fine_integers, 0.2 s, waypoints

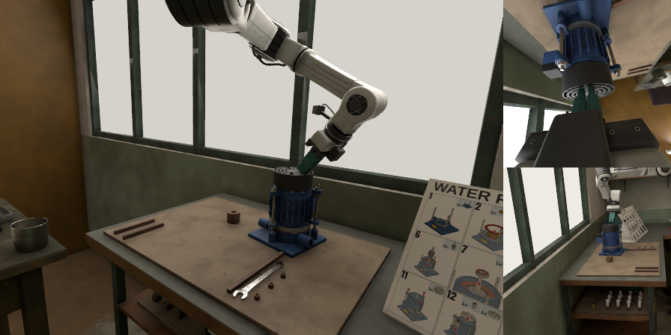R 669 85 232, -9 64 -77, -99 -14 0, 7. Base. Camera 114 -444 378, 57 80 -20, 82 -58 4
66944,8499,23210,-19586,16964,7112,662,0,0,0

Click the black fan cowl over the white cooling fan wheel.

66913,8687,23952,-19878,17195,6697,830,-5,8,-1
